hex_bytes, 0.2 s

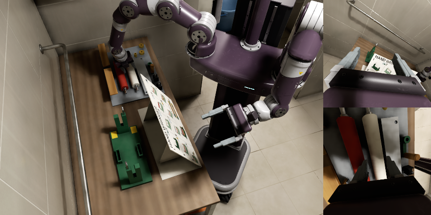R -220 1090 1110, 16 95 28, 93 -24 28, 50. L 143 779 486, -92 32 -22, -32 -34 88, 94. Base. Camera 1170, -2 80 60, 100 3 0

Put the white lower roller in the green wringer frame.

7FD80089780080080076A800800800800800800000800800800
